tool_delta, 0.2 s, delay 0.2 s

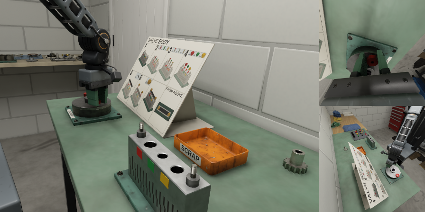R -192 228 695, 0 100 0, -51 0 -86, 28. Camera 297, 1 33 95, 100 -4 0

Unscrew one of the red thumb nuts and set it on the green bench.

R496494500500500389490
